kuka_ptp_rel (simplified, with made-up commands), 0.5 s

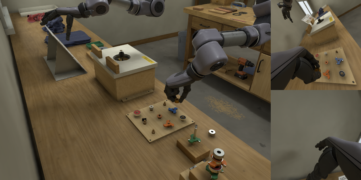R joints 19 -10 93 138 46 -136, 680 -173 1189, 58 -12 -80, 67 -50 56, 96, tips 15 -12 123, 26 105 124, 5 106 125, -16 106 122, -40 102 103. L joints -9 25 105 55 -75 -59, 373 299 995, -1 0 -100, -47 88 1, 10, tips 15 -34 124, 21 -59 126, 5 -59 125, -12 -42 56, -28 -39 51. Torso joints 716. Base. Camera 835 821 1463, -40 -75 -53, -87 49 -3

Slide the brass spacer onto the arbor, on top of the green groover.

L: PTP_REL {A1 -0.03, A2 14.30, A3 -9.85, A4 13.22, A5 12.79, A6 2.85}
L: GRIP(0.0)
L: SET_thumb({thumb_x -1.0, thumb_y 4.5, thumb_z 1.9})
L: SET_index({index_x 0.0, index_y -1.4, index_z 0.4})
L: SET_middle({middle_x 0.0, middle_y -1.4, middle_z 0.9})
L: SET_ring({ring_x -0.1, ring_y -1.1, ring_z -1.1})
L: SET_little({little_x -0.3, little_y -1.1, little_z -1.1})
